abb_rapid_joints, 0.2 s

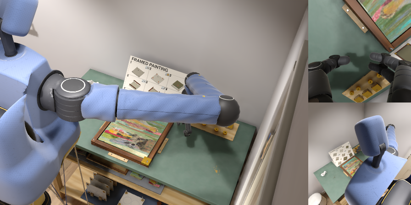R joints 84 67 -110 104 -65 -8 84, 636 -511 101, 1 1 -100, 74 67 2, 48, tips 0 -36 160, 15 34 161, -15 34 161. Torso joints 927. Base. Camera -646 -861 1571, 66 28 -70, 43 -90 5
MoveAbsJ [84.1,67.1,-110.4,104.4,-64.6,-8.5,83.6], vmax, fine, tool0;
g_MoveTo 48.0;
Set_thumb [0.0,-36.0,159.7];
Set_index [15.2,34.4,161.0];
Set_middle [-15.2,34.5,160.8];
Set_torso [927.0];
Set_base [0.0,0.0,0.0];

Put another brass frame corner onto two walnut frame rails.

MoveAbsJ [83.7,65.8,-109.3,100.8,-64.9,-7.2,86.3], vmax, fine, tool0;
Set_thumb [0.0,-36.2,159.7];
Set_index [15.2,34.7,161.1];
Set_middle [-15.2,34.8,160.9];
Set_base [0.0,0.1,0.0];
